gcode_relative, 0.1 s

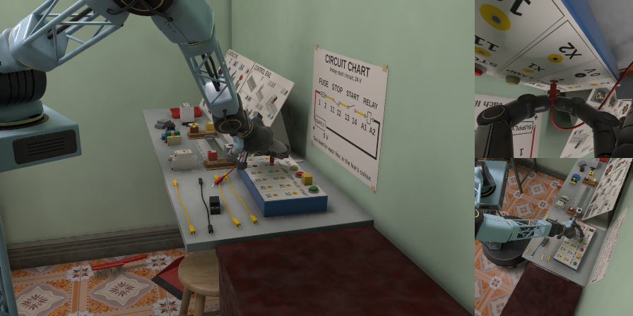R 703 -203 84, 75 24 -62, -32 95 -3, 3, tips 0 -16 159, 30 126 155, 0 10 161, -30 124 157. Camera -226 -1225 565, 58 74 -34, 79 -62 0

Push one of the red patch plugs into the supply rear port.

G91 G1 X0.2 Y0.2 Z-2.2 A0.0 B0.0 C0.0 S0.0
